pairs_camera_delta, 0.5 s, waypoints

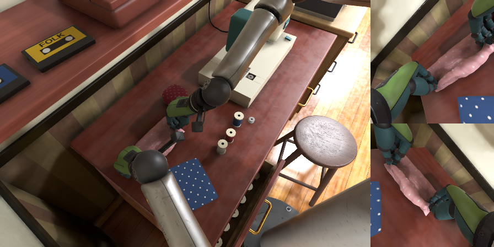R -22 12 738, 1 56 83, -95 -26 19, 0, tips 16 51 120, 22 60 127, 4 49 123, -12 48 122, -28 50 109. L -134 133 662, 3 56 83, 74 55 -39, 0, tips 13 -41 125, 22 -50 126, 4 -50 126, -13 -47 122, -28 -49 109. Camera 648, -2 -55 -83

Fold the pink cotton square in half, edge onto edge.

R: position x=+2 y=+5 z=+6 thumb thumb_x=+5 thumb_y=+27 thumb_z=-17 index index_x=-2 index_y=-29 index_z=-13 middle middle_x=+1 middle_y=-6 middle_z=-4 ring ring_x=+0 ring_y=+0 ring_z=+0 little little_x=+0 little_y=+0 little_z=+0 | L: position x=+0 y=+3 z=+4 thumb thumb_x=+8 thumb_y=-45 thumb_z=-27 index index_x=-4 index_y=+24 index_z=-13 middle middle_x=+0 middle_y=+12 middle_z=-7 ring ring_x=+0 ring_y=+0 ring_z=+0 little little_x=+0 little_y=+0 little_z=+0
